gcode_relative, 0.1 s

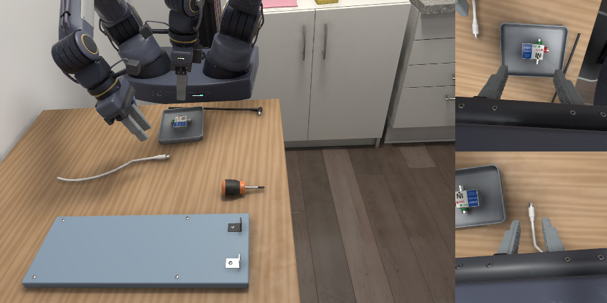R 555 38 93, -8 40 -91, 98 18 0, 32. L 413 101 127, 4 -18 -98, -98 -18 0, 68. Camera 1201 401 582, -75 -19 -63, -17 98 -9

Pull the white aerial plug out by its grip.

M2
